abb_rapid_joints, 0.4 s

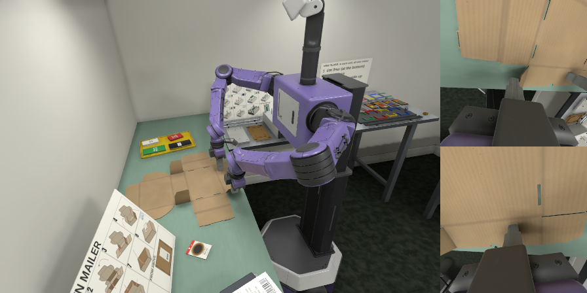R joints 105 36 48 113 -72 -56 80, 418 -116 815, -1 13 -99, 9 -99 -13, 0. L joints 104 51 55 124 -76 -56 88, 396 115 858, 3 -31 -95, 8 -95 31, 0. Torso joints 752. Base. Camera 554 898 1555, -12 -85 -51, -98 18 -7
T_ROB_R: MoveAbsJ [105.2,35.7,48.0,113.2,-72.1,-56.1,80.1], vmax, fine, tool0;
T_ROB_R: g_MoveTo 0.0;
T_ROB_L: MoveAbsJ [103.8,51.0,54.9,124.1,-76.1,-55.6,88.4], vmax, fine, tool0;
T_ROB_L: g_MoveTo 0.0;
Set_torso [752.4];
Set_base [0.0,0.0,0.0];

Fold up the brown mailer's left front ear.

T_ROB_R: MoveAbsJ [104.6,35.7,48.1,112.7,-71.9,-55.7,79.5], vmax, fine, tool0;
T_ROB_L: MoveAbsJ [101.3,36.9,58.4,118.0,-76.9,-52.6,96.7], vmax, fine, tool0;
Set_torso [750.6];
